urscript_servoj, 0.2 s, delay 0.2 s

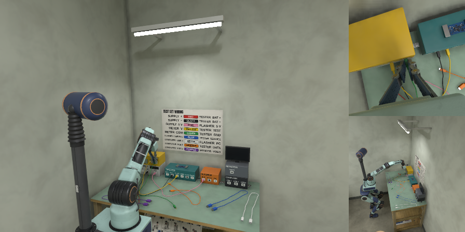R joints -4 57 34 52 -40 62 35, 748 204 882, 35 0 -94, 0 -100 0, 10. Torso joints 234. Base. Camera -755 -580 1510, 92 37 -15, 37 -93 -3
servoj([-0.0704, 0.9873, 0.5943, 0.9002, -0.7021, 1.0735, 0.6048])
rq_move(237)
set_torso([0.234])
set_base([0.000, 0.000, 0.0000])

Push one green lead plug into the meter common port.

servoj([-0.0596, 0.9627, 0.5867, 0.9521, -0.7122, 1.0238, 0.6288])
rq_move(255)
set_base([0.000, 0.000, -0.0002])
